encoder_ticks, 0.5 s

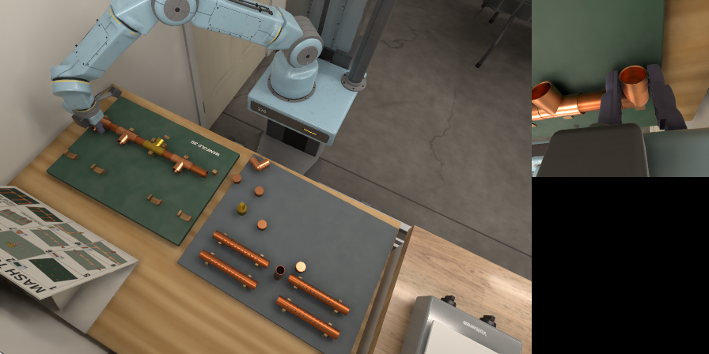R joints 42 54 2 74 -20 61 -55, 539 -411 38, 0 -1 -100, 0 -100 1, 26. Torso joints 536. Base. Camera 873 254 883, -45 -17 -88, -46 89 7
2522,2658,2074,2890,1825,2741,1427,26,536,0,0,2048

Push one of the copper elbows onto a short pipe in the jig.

2522,2658,2074,2891,1825,2740,1427,1,536,0,0,2048
